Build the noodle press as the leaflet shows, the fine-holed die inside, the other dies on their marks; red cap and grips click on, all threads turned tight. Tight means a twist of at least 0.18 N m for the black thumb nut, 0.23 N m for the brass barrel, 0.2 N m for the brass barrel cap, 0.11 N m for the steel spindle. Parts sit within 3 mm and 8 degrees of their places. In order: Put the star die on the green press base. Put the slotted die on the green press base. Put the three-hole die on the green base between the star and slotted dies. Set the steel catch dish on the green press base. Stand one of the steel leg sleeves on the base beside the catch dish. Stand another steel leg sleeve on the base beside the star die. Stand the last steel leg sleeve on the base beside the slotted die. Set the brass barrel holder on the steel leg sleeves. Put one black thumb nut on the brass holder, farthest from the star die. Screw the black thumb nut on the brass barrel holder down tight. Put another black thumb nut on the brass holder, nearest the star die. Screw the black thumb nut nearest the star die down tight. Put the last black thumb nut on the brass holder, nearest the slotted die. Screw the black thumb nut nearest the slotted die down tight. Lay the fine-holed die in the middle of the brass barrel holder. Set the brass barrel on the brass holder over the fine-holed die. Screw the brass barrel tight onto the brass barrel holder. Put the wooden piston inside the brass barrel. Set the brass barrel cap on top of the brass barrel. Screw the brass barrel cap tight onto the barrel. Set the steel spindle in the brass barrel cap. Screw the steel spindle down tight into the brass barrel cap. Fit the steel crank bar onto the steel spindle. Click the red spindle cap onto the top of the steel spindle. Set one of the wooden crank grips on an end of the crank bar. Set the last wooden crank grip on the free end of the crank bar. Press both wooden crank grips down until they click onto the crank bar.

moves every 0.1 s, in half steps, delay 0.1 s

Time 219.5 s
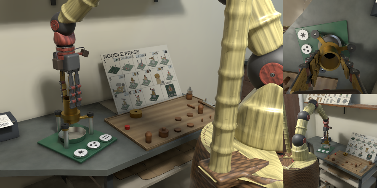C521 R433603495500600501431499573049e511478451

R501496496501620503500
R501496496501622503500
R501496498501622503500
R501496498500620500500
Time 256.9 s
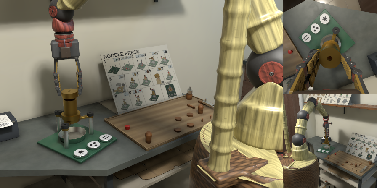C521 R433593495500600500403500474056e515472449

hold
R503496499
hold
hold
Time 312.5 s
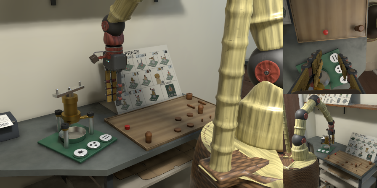C521 R476608508500600500555500417042e533467456

R538560538502514501500
R526548530502510501500
R518536517502506501500
R510524508
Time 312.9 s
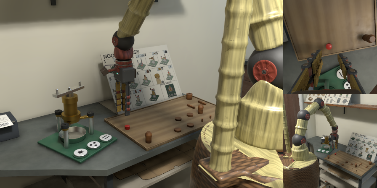C521 R483622517500600500547500412042e531474465

R504508501502502501500
hold
hold
hold
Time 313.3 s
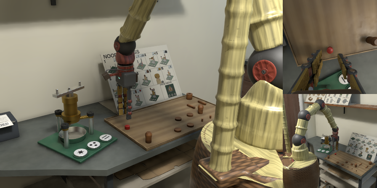C521 R484625518500600501545501411042e531476467

R506520502
R508542503
R508554501498500499500
R504546501
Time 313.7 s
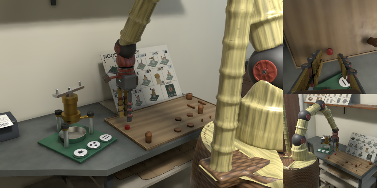C521 R485630518500600500545500411042e529479469

R505536498
R505522498
R503508499
hold
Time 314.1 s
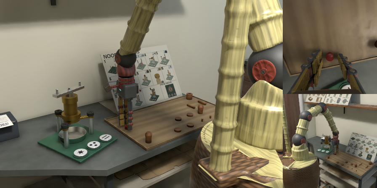C521 R485638518500600500545500411042e527484472

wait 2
R503496499500500500460
R503496499500500500460
R503496499500500500460
hold
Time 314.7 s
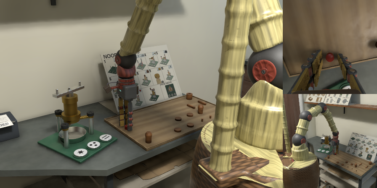C521 R485638518500600500545500411039e527485472

R503496499500500500464
hold
hold
hold
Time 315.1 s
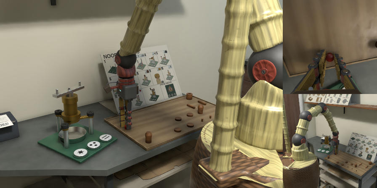C521 R485638518500600500545500411021e527485472

hold
hold
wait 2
R492472487501498503500
R479444474
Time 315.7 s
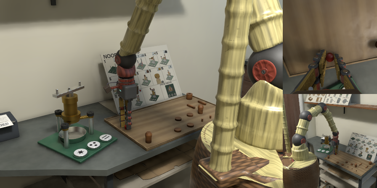C521 R485638518500600500545500411020e527485472

R464412458502496501500
R457398447498494499500
R449388446498492499500
R447388446498494499500
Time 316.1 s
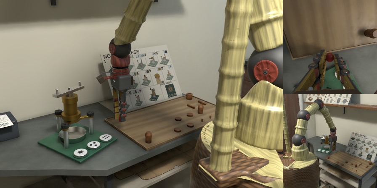C521 R478624511499600501548501412020e528475462

R444388447498494499500
R442388448498494499500
R437388451498494499500
R431392455499494502500
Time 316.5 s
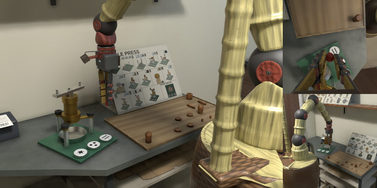C521 R467601500500600501551501414020e531464450

R428408464499494502500
R426426475498494499500
R422454492498494499500
R421478509
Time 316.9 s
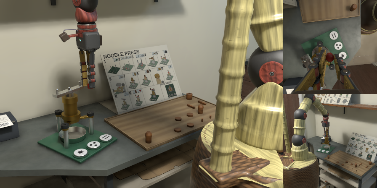C521 R452582492500600501555501416020e529460444

R428496518499496502500
R439502517
R461508510
R482512502
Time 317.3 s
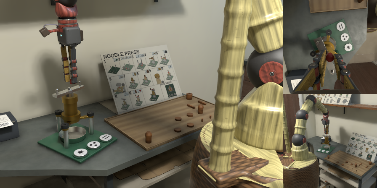C521 R436581495500600500557500418020e520467447

R496508499
hold
hold
hold
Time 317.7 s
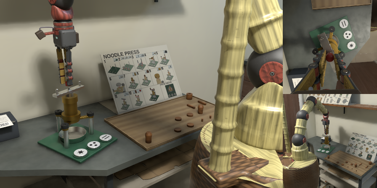C521 R433583495499600501557501418020e517469448

R503504499
R503508499
R504510499
R504506499
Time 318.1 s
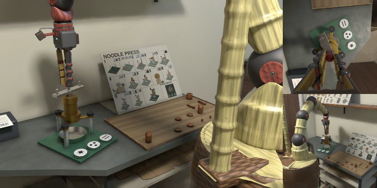C521 R433584495499600500557501418020e517469448

R504508499
R503510499
hold
hold
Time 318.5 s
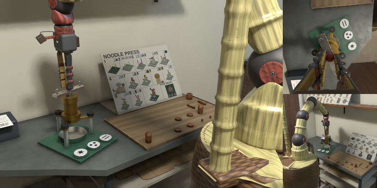C521 R433587495499600500557501418020e516470448

hold
R503508499
R503516499
R503522499
R503528499
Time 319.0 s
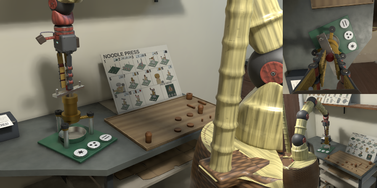C521 R433587495499600501557501418020e516471449

R503530499
R503524499498500499500
hold
hold
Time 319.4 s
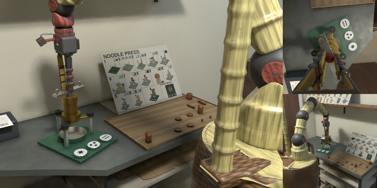C521 R433588495499600501557501418020e515472449

R503510499
R503502499
R503496499
R503492499
hold
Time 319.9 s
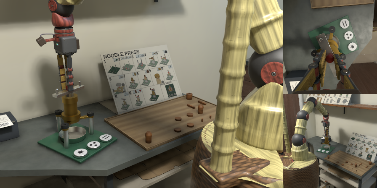C521 R433588495500600500558500418020e515472449

hold
R503492499500500500526
hold
hold
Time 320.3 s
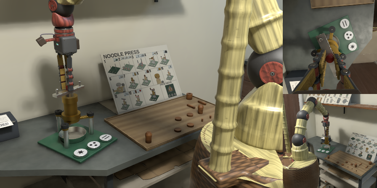C521 R433588495500600500558501418020e516471449

hold
hold
hold
hold
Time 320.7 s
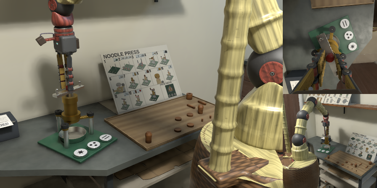C521 R433588495500600501558501418028e516471449

hold
hold
hold
R503482497
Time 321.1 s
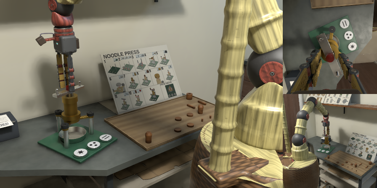C521 R433588495500600500558500418046e516471449

R503456499
R513438505
R535442514
R569466528
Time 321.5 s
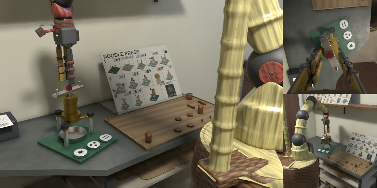C521 R435580496500600501558501418046e518468448

R597492544
R617516553
R624530558
R625534556500498500500
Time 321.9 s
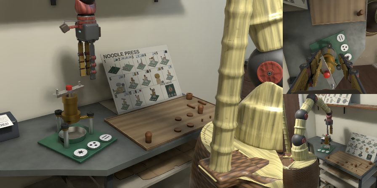C521 R455579505499600500558501418046e529462449

R623536555
R623536553
R623536555
R623536555
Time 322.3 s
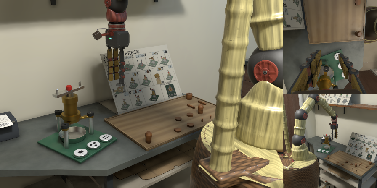C521 R479588517499600500558501419046e540460453

R624536558
R625536556501498498500
R623536555
R623536555
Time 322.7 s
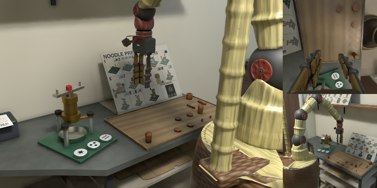C521 R504596529499600500559500419046e549460459

R623536555
R622536557
R622536557
R622536557
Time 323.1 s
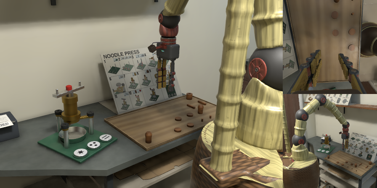C521 R529604540499600500559500419046e558463467

R622536557501498498500
R618536556
R611536553
R597532544
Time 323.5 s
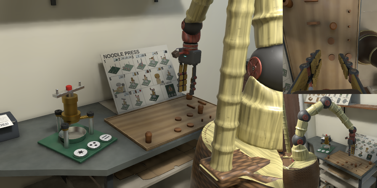C521 R554612551499600499560500420046e567468477

R578526538
R557524526
R535522516
R518518508
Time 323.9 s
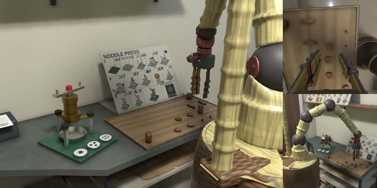C521 R569618558499600499560500420046e575474484

hold
hold
hold
hold
